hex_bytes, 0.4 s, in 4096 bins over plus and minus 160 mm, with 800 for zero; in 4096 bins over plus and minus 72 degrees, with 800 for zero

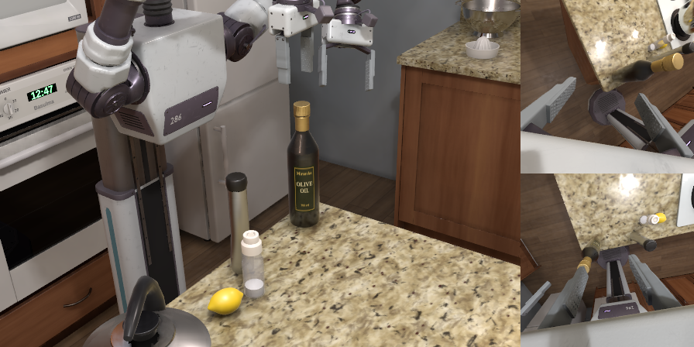R 47 421 1230, 0 100 0, -58 0 -82, 70. L 170 523 1450, -7 85 -52, -95 -22 -23, 104. Camera 807, -2 46 89, 100 5 0

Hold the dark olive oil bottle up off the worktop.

7F071B8127FA7FA7E053B7888A39AE7338EE94D000
